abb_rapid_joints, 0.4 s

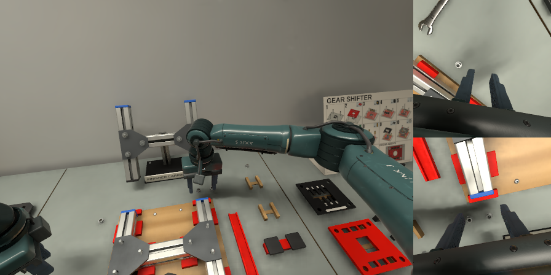R joints 79 23 -90 88 -100 85 -115, 479 -71 917, -1 0 -100, 0 100 0, 63. L joints 71 77 -82 132 79 -85 -2, 322 294 948, 0 1 -100, 84 55 0, 28. Torso joints 438. Base. Camera 115 -16 1382, 79 -15 -59, -18 -98 0
T_ROB_R: MoveAbsJ [78.6,23.1,-90.3,87.8,-100.0,85.2,-114.8], vmax, fine, tool0;
T_ROB_R: g_MoveTo 62.9;
T_ROB_L: MoveAbsJ [70.8,76.8,-82.1,131.8,79.3,-85.1,-1.7], vmax, fine, tool0;
T_ROB_L: g_MoveTo 27.8;
Set_torso [438.5];
Set_base [0.0,0.0,0.0];

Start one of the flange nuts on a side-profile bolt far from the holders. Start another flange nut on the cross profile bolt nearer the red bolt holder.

T_ROB_R: MoveAbsJ [77.0,18.3,-90.8,75.8,-100.9,82.1,-121.6], vmax, fine, tool0;
T_ROB_R: g_MoveTo 27.9;
T_ROB_L: MoveAbsJ [61.9,70.0,-84.8,135.7,68.3,-82.2,46.7], vmax, fine, tool0;
Set_base [-0.1,0.0,0.0];
